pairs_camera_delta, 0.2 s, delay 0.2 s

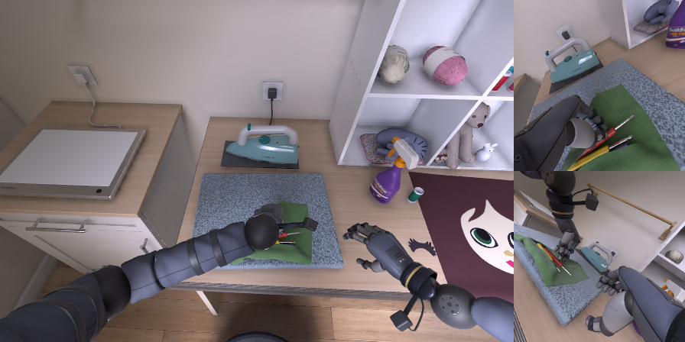R 256 204 637, -27 23 94, -40 -91 11, 54, tips 15 12 124, 21 81 125, 4 81 125, -13 81 122, -28 83 109. L 65 171 712, 21 65 73, 0 75 -67, 0, tips 16 -40 125, 22 -52 126, 5 -48 126, -13 -47 122, -28 -49 109. Base. Head 0 50. Camera 1447, 0 -64 -77

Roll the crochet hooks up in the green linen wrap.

R: position x=+0 y=+0 z=+0 grip=+1 thumb thumb_x=+0 thumb_y=+0 thumb_z=+0 index index_x=+0 index_y=+0 index_z=+0 middle middle_x=+0 middle_y=+0 middle_z=+0 ring ring_x=+0 ring_y=+0 ring_z=+0 | L: position x=-6 y=-13 z=-9 rotation rx=-0.1 ry=-1.2 rz=-1.3 thumb thumb_x=+1 thumb_y=-17 thumb_z=-6 index index_x=-2 index_y=+10 index_z=-4 middle middle_x=+0 middle_y=+4 middle_z=-2 ring ring_x=+0 ring_y=+0 ring_z=+0 little little_x=+0 little_y=+0 little_z=+0 | base forward=+0 left=+0 turn_left=+0.0 | head pan=+0.0 tilt=-0.1
